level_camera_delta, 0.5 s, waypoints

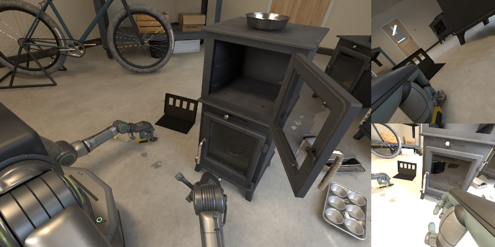R 53 658 461, -34 90 25, 59 0 81, 11, tips 21 35 128, 21 76 130, 8 52 89, -12 48 78, -26 46 71. L -206 891 1050, 29 93 23, -72 37 -58, 0, tips 25 -52 95, 20 -57 148, 7 -52 89, -12 -48 78, -27 -46 71. Camera 921, 2 59 81, 100 -3 0

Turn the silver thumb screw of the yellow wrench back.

R500500500500500500499t500500500i500500500m500500500r500500499l500500500 L504494501t499500500i500500500m500500500r500500500l500500500
